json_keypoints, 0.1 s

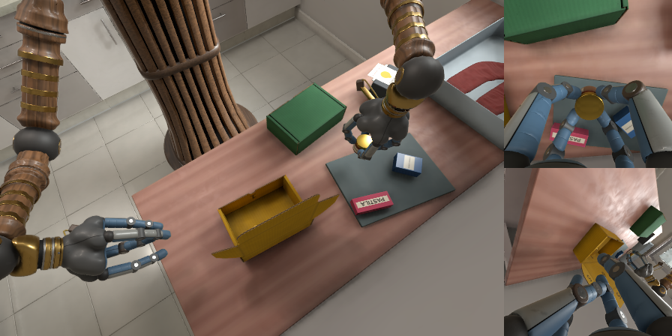R 718 -275 956, 9 74 -67, 8 67 74, 0, tips 0 29 159, 32 5 190, -1 36 190, -32 4 189. L 695 367 894, -13 0 -99, -72 68 9, 44, tips 0 32 179, 30 0 179, 1 -31 179, -35 -1 179. Base. Camera 960 -72 1575, -44 14 -89, 43 90 -8
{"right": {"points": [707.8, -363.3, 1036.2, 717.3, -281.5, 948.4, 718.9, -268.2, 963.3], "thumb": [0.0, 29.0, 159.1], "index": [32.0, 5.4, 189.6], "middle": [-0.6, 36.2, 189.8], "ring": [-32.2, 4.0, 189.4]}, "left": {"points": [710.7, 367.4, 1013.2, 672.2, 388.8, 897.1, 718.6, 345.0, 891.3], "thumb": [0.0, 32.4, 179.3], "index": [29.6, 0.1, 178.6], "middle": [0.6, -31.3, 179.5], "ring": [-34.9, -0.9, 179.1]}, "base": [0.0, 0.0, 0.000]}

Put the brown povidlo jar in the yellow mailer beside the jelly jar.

{"right": {"points": [708.2, -363.4, 1036.1, 717.7, -281.6, 948.3, 719.3, -268.3, 963.2], "thumb": [0.0, 29.9, 158.2], "index": [32.1, 5.3, 189.6], "middle": [-0.6, 33.8, 189.3], "ring": [-32.9, 3.7, 189.3]}, "left": {"points": [713.0, 347.0, 1017.2, 679.4, 363.3, 900.5, 715.1, 329.8, 895.9], "thumb": [0.0, 23.6, 175.8], "index": [21.7, 0.8, 175.5], "middle": [-1.0, -20.3, 175.2], "ring": [-22.8, -0.3, 174.5]}}
